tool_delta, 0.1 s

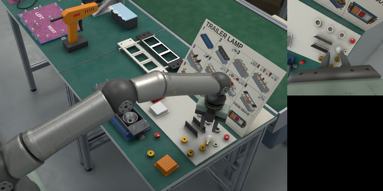R 248 1010 858, -1 100 3, 92 2 -39, 33. Base. Camera 1089, 1 70 71, 100 -1 0

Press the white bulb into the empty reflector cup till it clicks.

R501515508497498502500 B500500500
